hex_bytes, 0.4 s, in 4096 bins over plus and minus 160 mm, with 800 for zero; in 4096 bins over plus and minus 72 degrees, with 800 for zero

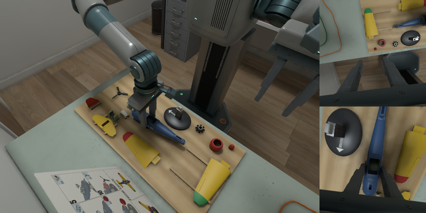R -33 589 397, 0 100 0, -60 0 -80, 42. L 269 322 268, 0 100 1, -74 0 67, 54. Base. Camera 1427, 2 79 62, 100 -2 0

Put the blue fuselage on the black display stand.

94977F5A38027FE849C0F80080080080080080093A800800800
